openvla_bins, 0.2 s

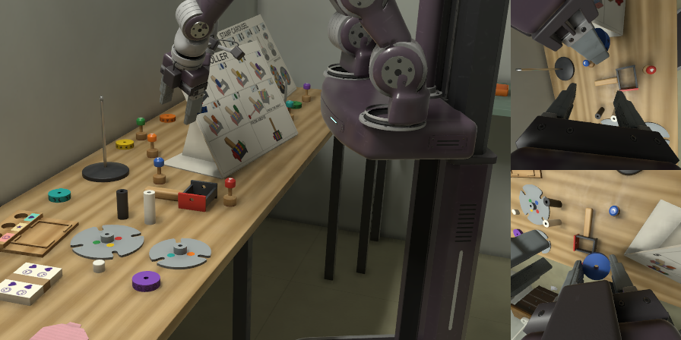R -138 -145 1592, -10 99 8, -7 -9 99, 49. L -168 -136 1501, -22 71 67, 70 59 -39, 69. Base. Camera 643, 2 -93 -36

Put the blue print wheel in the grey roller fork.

126 139 120 102 128 124 122 133 130 120 146 115 110 188 128 128 128
